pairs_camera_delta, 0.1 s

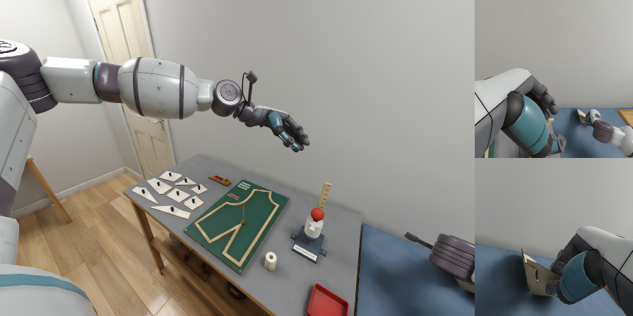R 719 365 512, 41 83 38, 89 -45 4, 0, tips 21 48 153, 30 66 155, 6 68 154. L 181 -42 498, 59 76 -27, -65 24 -72, 40, tips 21 -28 153, 29 -88 155, 6 -88 155. Base. Camera 650, 0 -88 -48

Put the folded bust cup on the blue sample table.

R: position x=+0 y=-1 z=+0 grip=+1 thumb thumb_x=+0 thumb_y=+0 thumb_z=-1 index index_x=+0 index_y=+0 index_z=+0 middle middle_x=+0 middle_y=+2 middle_z=+0 | L: position x=+0 y=+0 z=+0 grip=+1 thumb thumb_x=+0 thumb_y=+1 thumb_z=+0 index index_x=+0 index_y=+1 index_z=+0 middle middle_x=+0 middle_y=+0 middle_z=+0 | base forward=+0 left=+0 turn_left=+0.0
